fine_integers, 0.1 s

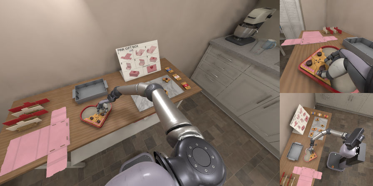R 508 88 48, -56 44 -70, 63 78 -1, 21, tips 13 16 105, 13 63 105, 5 36 60, -8 34 54. Base. Camera 120 -33 661, 56 -26 -79, -42 -91 0
50784,8846,4818,-7920,-22396,-3228,2054,1264,1647,10485,1259,6304,10539,503,3618,6048,-827,3374,5420,0,0,0

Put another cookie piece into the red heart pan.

50866,7237,7128,-9072,-22122,-3579,2300,1262,1495,10431,1253,6465,10537,502,3702,6217,-831,3368,5474,8,0,0
